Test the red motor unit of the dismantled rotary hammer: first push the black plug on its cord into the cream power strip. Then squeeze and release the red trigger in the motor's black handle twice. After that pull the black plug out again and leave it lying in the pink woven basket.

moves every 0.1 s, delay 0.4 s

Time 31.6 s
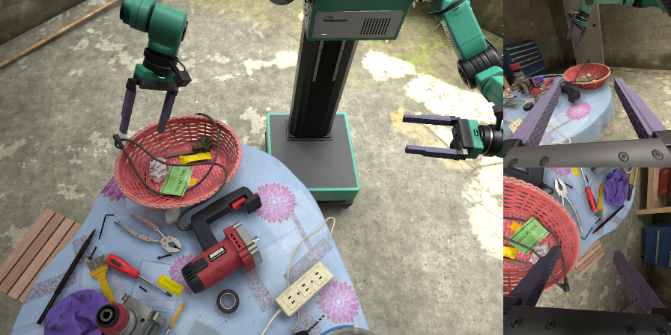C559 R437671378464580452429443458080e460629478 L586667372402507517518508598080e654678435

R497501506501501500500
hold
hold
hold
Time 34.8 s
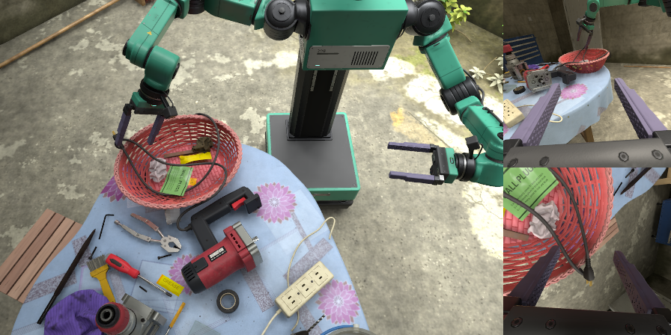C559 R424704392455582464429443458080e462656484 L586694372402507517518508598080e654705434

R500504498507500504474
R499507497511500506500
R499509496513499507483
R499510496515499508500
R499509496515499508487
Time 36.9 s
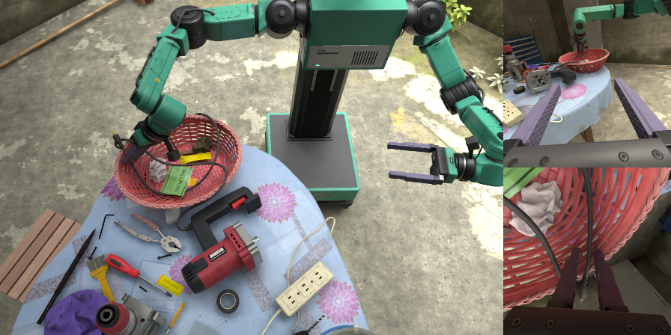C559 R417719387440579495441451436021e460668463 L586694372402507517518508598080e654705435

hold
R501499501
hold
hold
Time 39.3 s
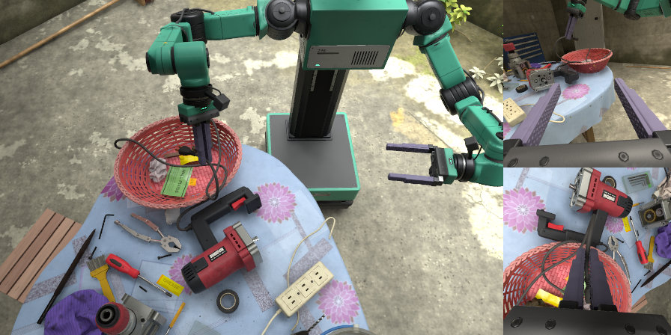C559 R477686364508584447423472443006e460667460 L584693370401508515515506599068e654705434

R551495483489496485500 L484490479504492497500
R551494483490496485500 L484490479504492497493
R552494483490496485500 L484491479504491497500
R553495483489496485500 L484491479505491497493
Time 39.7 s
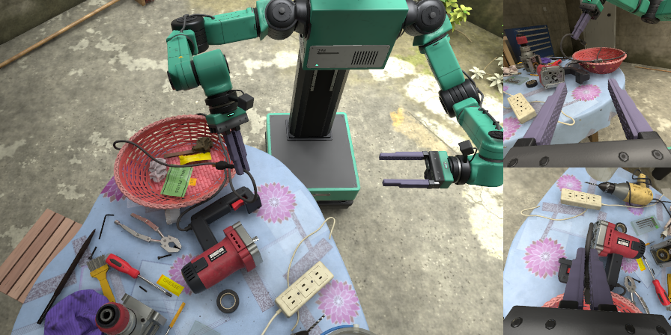C559 R500683356529572437421480442006e461669457 L578690362401511506506500600055e651703430

R552495484489497485500 L484490480504492498500
R551494484490497485500 L486491481504492498496
R550494485490496485500 L488493484503493498500
R547494486490497486500 L491494488502495498500
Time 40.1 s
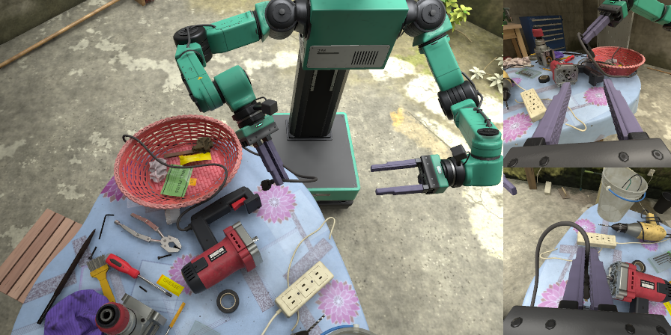C559 R522682348547553430421489439006e463674452 L570686352401515495494493600041e647699425

R535496489492498490500 L494495492502497499500
R522497493495499494500 L497497496501498499500
R510499498498499497500 L499498499
L500498501500499500500
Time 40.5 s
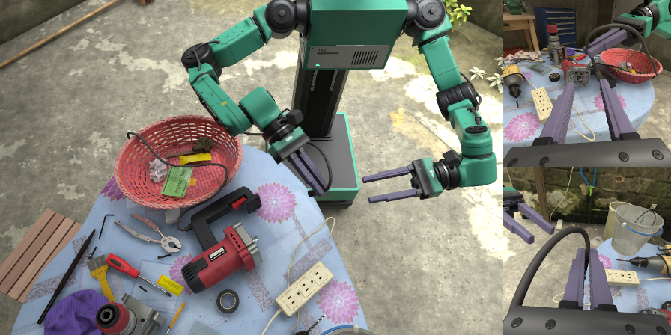C559 R543679341560531427423498436006e468682443 L564683345403519487485488598037e643696421

R500499501
hold
hold
hold
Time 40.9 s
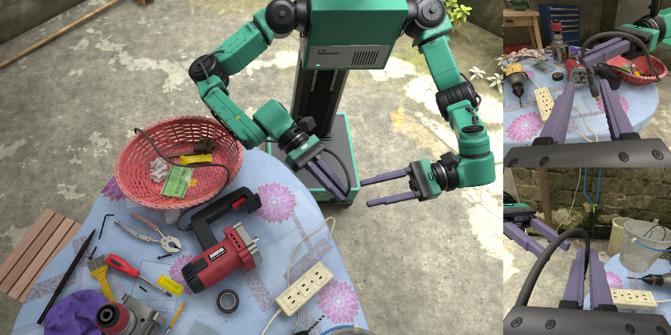C559 R551679338564521426424500435006e473688438 L563682343403521485482486597037e642694419

hold
R500500501 L501498502
hold
hold
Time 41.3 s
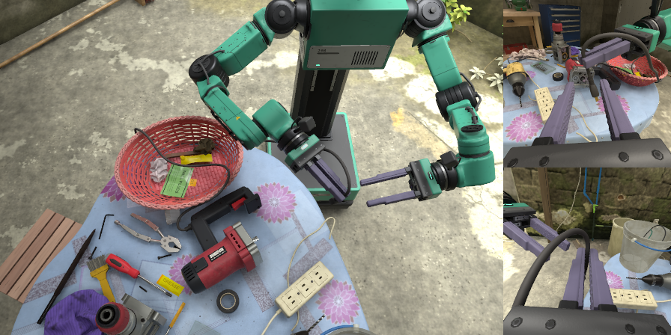C559 R551678338564521426424500435006e473688438 L563682343403520485482486597037e642694420

hold
L495502501503499500496
L488505501507498500492
L481507501511497499500
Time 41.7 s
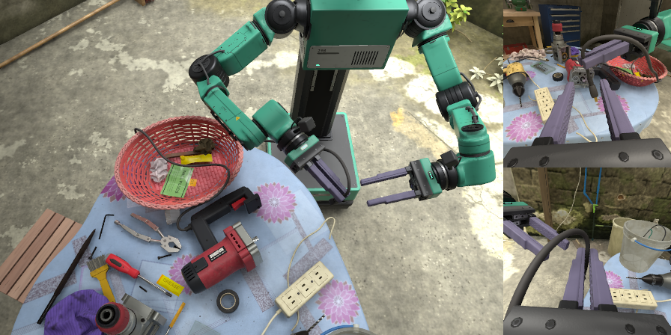C559 R551679338564521426424500435006e473688438 L563682343403520485482486597037e642694420

L477508501512496499500
L477508500509497499500
L479506499504498500500
L484504498501499500500
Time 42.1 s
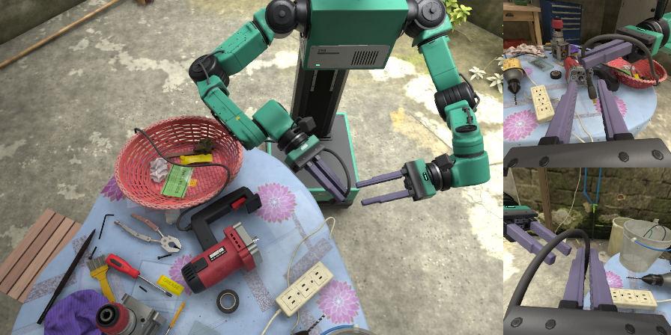C559 R551679338564521426424500435006e473688438 L559684343404522485480479596029e641695419

L489503499
L494501500
hold
hold
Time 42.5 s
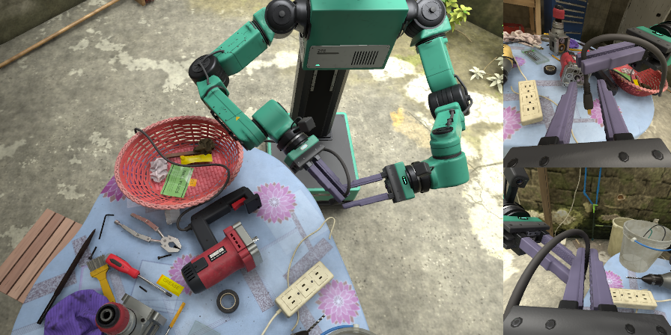C559 R551679338564521426424500435006e473688438 L550687342404524484476469592029e636694418

L501499501500500500496
hold
hold
hold
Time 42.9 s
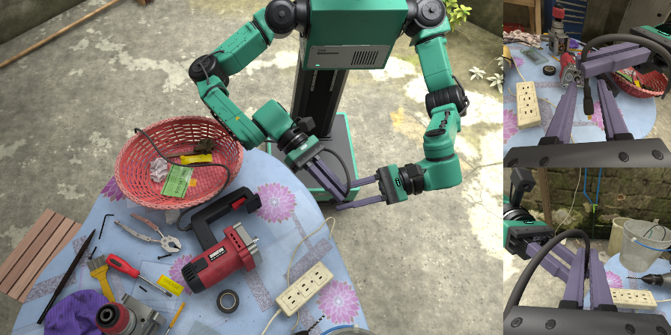C559 R551679338564521426424500435006e473688438 L547688342404525484476469592029e634694417

L501499502500500500475
hold
hold
hold
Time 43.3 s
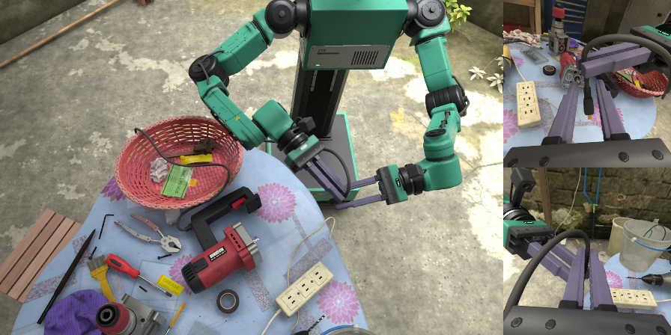C559 R551679338564521426424500435006e473688438 L547688342404525484476469592025e634694417

hold
hold
R501499501500500500522
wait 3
R499499503
R496498507500499501500
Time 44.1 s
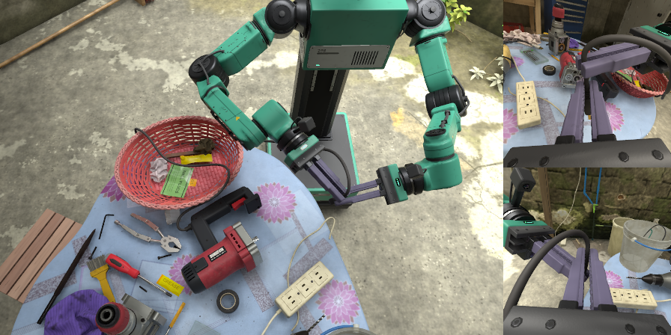C559 R551679338564521426424500435006e473688438 L547688342405525484476469592007e634694417

R491498513500496502500
R487499520501493503500
R486501522502491504500 L500498502499500500500
R488503521502488505500 L500498504498501501500
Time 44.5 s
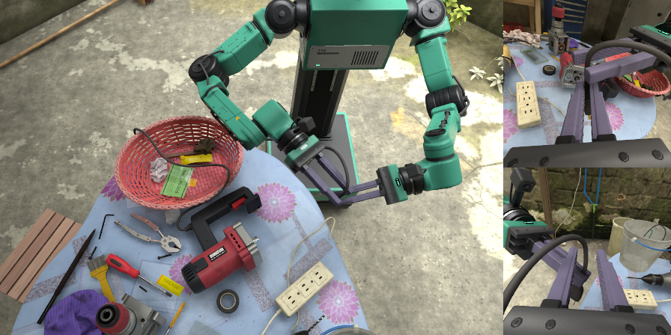C559 R551679338564521426424500435028e472688438 L547688342405525484476469592007e634694417

R492505518503486505503 L500499508497503502500
R496507516503485506500 L500499513496505503500
R497508515503484506505 L500499518494507504500
R496507515503483506500 L500499521492508505500
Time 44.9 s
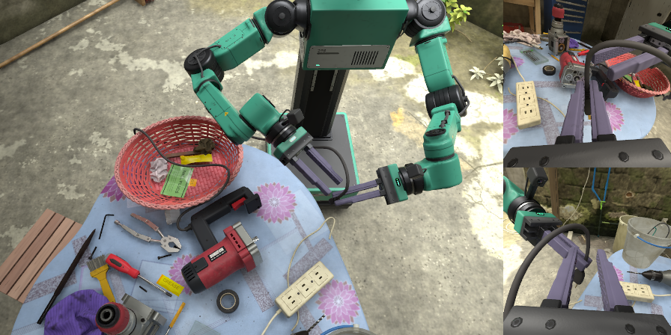C559 R546679345569525432430498428028e469687444 L547688342405525484476469592007e634694417

R496507516503483507500 L499499523492509505500
R496507516503484507500 L499498523492509505500
R496507515503484507503 L499498523492509505500
R496507516503484506500 L499499524492510505500
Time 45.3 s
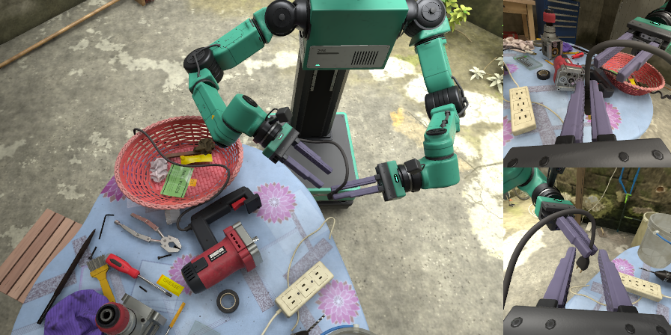C559 R542682353581535452450497413033e469688443 L547688348402519489485476596007e635698420

R495507515503484506500 L500499522492509504500
R495507515503485506500 L500499520493508504500
R496506513503488506500 L500499516494506503500
R497504509502491504500 L500499511496505502500
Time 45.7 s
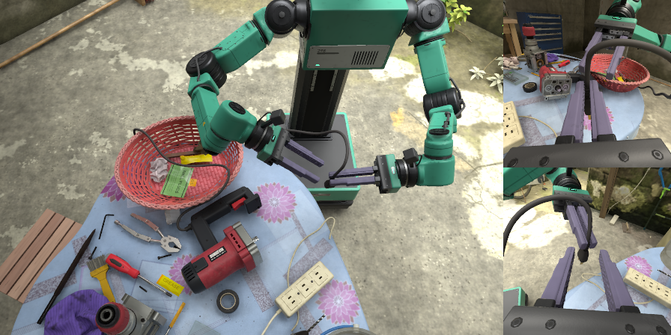C559 R541685358585544472470496405036e471687439 L546687356401512499497486599007e636702422

R499501505501495502503 L500499506
hold
L501499502
hold
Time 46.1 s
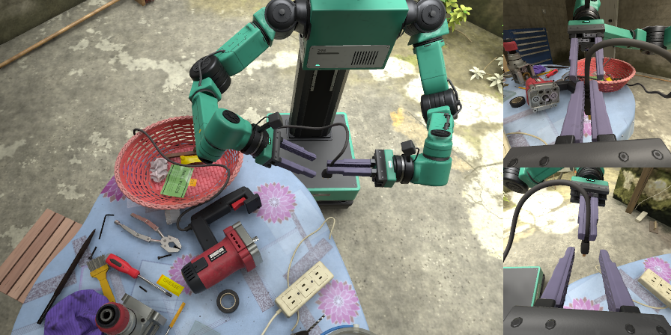C559 R538688364585551492491499400036e474685434 L546687364401507509509497600007e636704424

hold
hold
hold
R508504502500502500497
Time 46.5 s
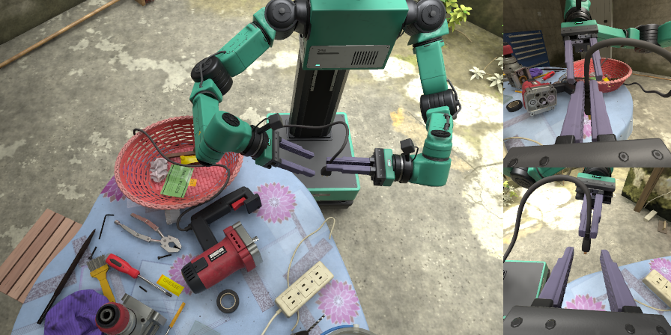C559 R538689365585553497496500400039e475685433 L546687365401507511511499599007e635704424

R515509503500505499500
R520511503501505499500
R521511501501504499500
R519511500
R515508500
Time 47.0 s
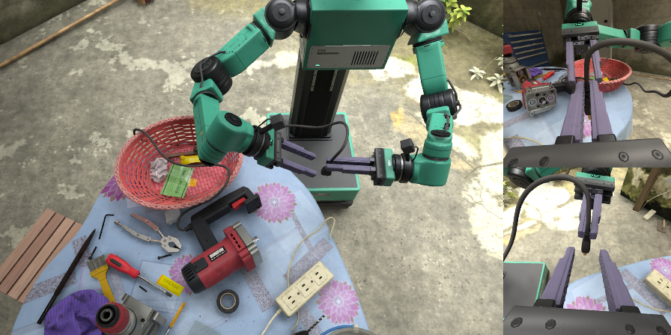C559 R540690365585553495494500400036e475685434 L546688365401507511511498599007e635705424

R508504501
hold
hold
R501499501500500500497
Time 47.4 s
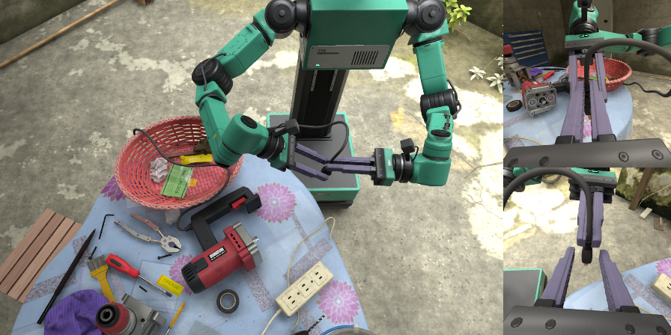C559 R548695365585552491489501401036e475688435 L546688365401507511511498599007e635705424

R501499501
hold
R500499501499500500466
hold
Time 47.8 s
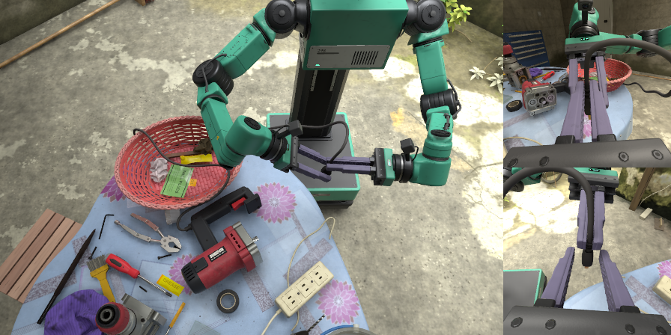C559 R549696365585552491489501401036e476689435 L546687365401507511511498599007e635705424

hold
hold
hold
hold
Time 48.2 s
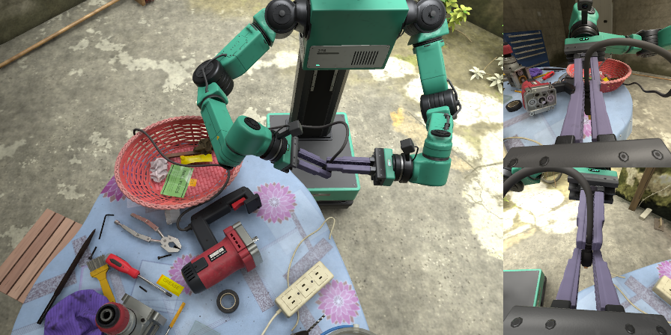C559 R549696365585552491489501401015e476689435 L546688365401507511511499599007e635705424

L501499501500500501521
hold
hold
R501499501500500500500
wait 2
L503499501
